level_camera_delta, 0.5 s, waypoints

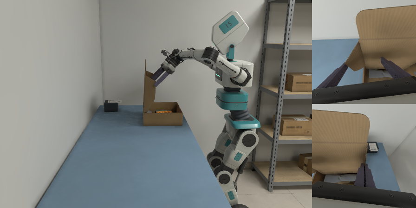R -23 307 2143, -70 71 9, 13 1 99, 2. L -12 308 1866, -69 71 -15, -21 0 98, 125. Base. Camera 611, 0 24 97, 100 0 0

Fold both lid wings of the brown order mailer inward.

R480500499500500500502 L480500500500500500499 B479500500
